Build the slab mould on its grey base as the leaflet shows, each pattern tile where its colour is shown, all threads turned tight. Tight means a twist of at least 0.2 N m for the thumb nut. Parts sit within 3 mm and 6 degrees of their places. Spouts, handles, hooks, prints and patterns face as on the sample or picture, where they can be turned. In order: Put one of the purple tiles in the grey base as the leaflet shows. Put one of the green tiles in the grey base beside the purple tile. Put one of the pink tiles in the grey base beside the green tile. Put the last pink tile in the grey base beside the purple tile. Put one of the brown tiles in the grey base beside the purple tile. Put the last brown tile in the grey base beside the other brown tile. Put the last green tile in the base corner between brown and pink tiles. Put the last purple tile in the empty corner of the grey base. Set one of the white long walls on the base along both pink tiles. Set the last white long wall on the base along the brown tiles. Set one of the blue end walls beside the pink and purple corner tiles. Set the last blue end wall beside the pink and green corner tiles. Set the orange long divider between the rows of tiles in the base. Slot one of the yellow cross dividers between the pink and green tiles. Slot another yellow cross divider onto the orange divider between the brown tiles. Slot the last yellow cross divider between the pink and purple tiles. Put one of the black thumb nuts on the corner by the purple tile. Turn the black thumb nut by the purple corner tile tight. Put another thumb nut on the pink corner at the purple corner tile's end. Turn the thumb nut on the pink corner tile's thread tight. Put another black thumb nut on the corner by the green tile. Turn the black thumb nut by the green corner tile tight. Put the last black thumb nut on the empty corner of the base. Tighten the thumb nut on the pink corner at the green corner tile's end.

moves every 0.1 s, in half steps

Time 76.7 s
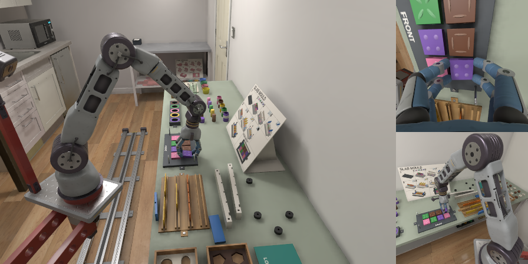C529 R486665494484599500598516509042t518471646i518529646m482528646r482470646e431541467

R500500500
Rt500499500i500501500m500501500
Ri500501500m500501500r500499500
R500498500t500497500i500504500m500504500r500497500
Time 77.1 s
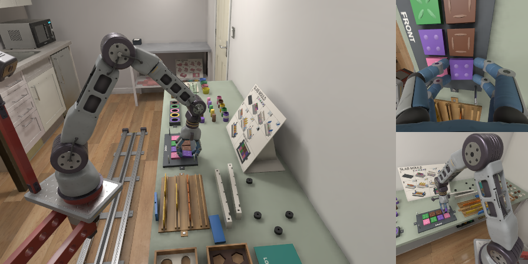C529 R486665494483599500598517509045t518469647i518530646m482529646r482469646e431541467

R500496500
R500488500r500497500
R501476498m500502500r500499500
R508450489501500498500
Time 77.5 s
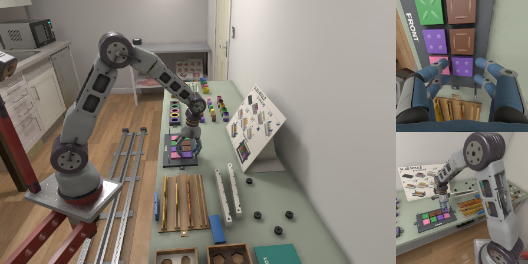C529 R486662494483599500598517509050t518467646i518533646m482533646r482467646e430540467

R520430477
R539426453500502496500
R557440433498502495500
R568458418499504493500
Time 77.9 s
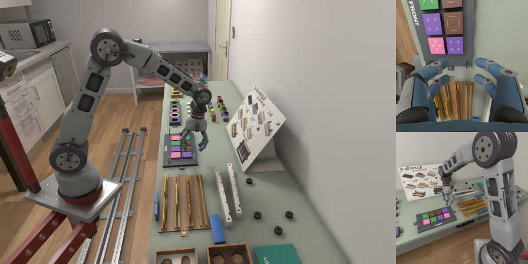C529 R495648483487599500599513508050t518467647i518533646m482533646r482467646e426536461

R572474414499504493500
R574486411499504493500
R575494409499504493500
R575498409499504493500
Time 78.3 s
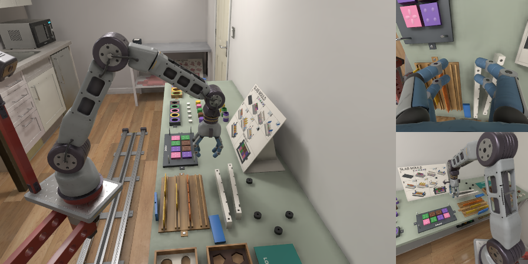C529 R510645465492600501600508505050t518467647i518533646m482533646r482467646e432538454

R575502409499502490500
R574508411499502490500
R574514411499504490500
R573524412499504493500
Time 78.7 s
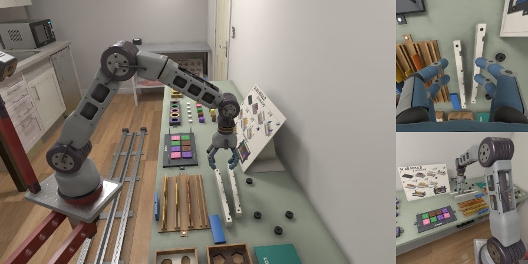C529 R526647446497600500600503502050t518467647i518533646m482533646r482467646e440544447

R567532420499504493500
R548542442
R527542467500502496500
R512530486
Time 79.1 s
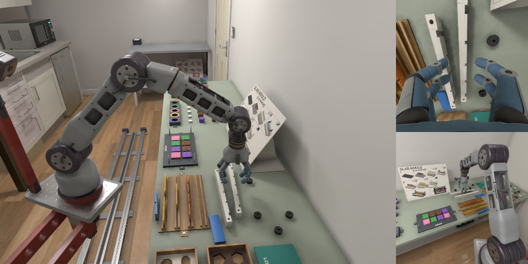C529 R534655436500600501600500501050t518467647i518533646m482533646r482467646e449551441

hold
hold
hold
hold
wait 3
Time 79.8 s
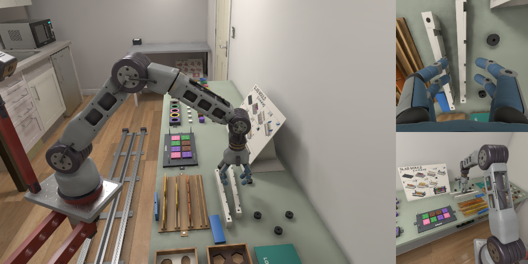C529 R534656436501600500600499501050t518467647i518533646m482533646r482467646e449551441

R502516501t500503500i500497500m500497500r500503500
R503534499t500507500i500493500m500494500r500506500
R500544500t500510500i500490500m500491500r500510500
R500540500t500511500i500489500m500489500r500511500
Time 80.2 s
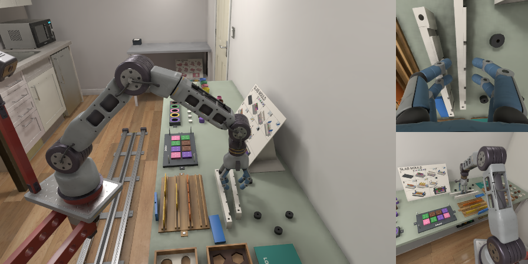C529 R535662436500600500600500501034t518475647i518526646m482526646r482474646e451553441

R500526500t500502500i500496500m500496500r500504500
Rt500508498i500488497m500488497r500511497
Rt500502500i500499500m500499500r500501500
Rt500501500i500500501
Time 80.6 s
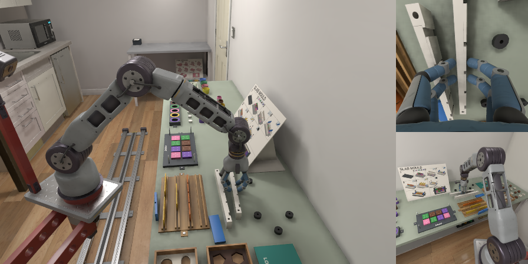C529 R535664436501600500600499501021t518481646i518518646m482519645r482481645e453555440

Rt500505498i500492498m500493498r500508498
Rt500502501i500498501m500499501r500501501
R500502500t500503501i500497501m500498501r500503501
Rt500498501i500500501m500501501r500499501
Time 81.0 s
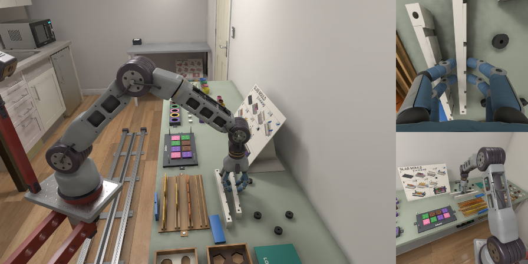C529 R535664436501600500600499501017t518484647i518516647m482517646r482483646e453555440

Rt500509496i500484494m500485495r500515495
Rt500518491i500472486m500473487r500527487
Rt500523489i500467481m500468483r500533482
Rt500522489i500469482m500470483r500531482
hold
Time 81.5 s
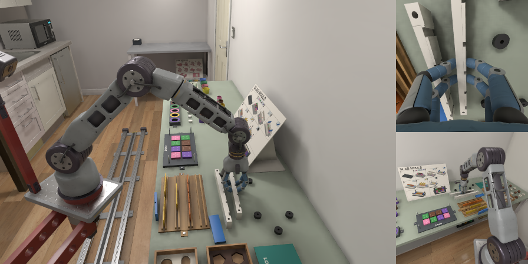C529 R535665436501600500600499501011t518485645i518513646m482514645r482486645e453555440

hold
hold
R499488502
R498466504
R487440516
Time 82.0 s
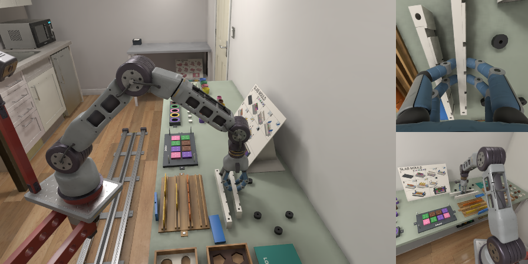C529 R534662436500600500600500501011t518486645i518513646m482514645r482486645e452554441

R469420531
R449420552500498500500
R437434566
R425452578499498502500
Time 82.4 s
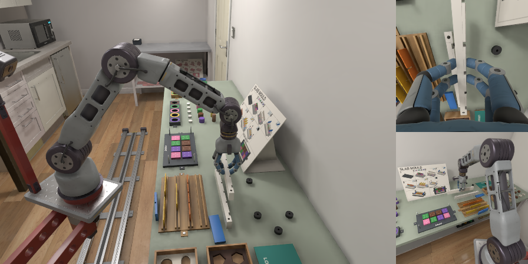C529 R526647445501600500600499502011t518486645i518513646m482514645r482486645e440543445

R421466582499498502500
R420476584500496500500
R420486584
R418490583
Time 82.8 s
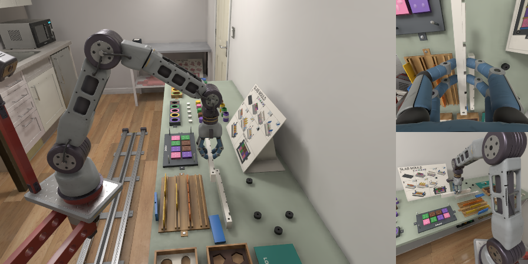C529 R510642462501600500600499504011t518486645i518513646m482514645r482486645e426535451

R417494585501498503500
R419496586502496501500
R419500586
R417500585500498500500
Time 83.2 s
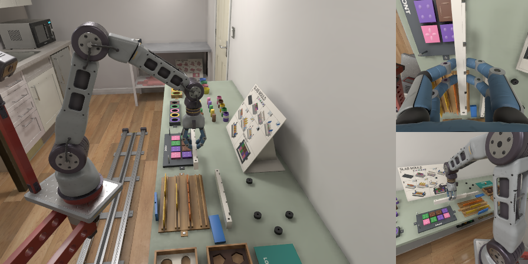C529 R495642477501600500600499505011t518486645i518513646m482514645r482486645e415530456

R419502586499496502500
R419502586
R419504586
R417506585502498501500
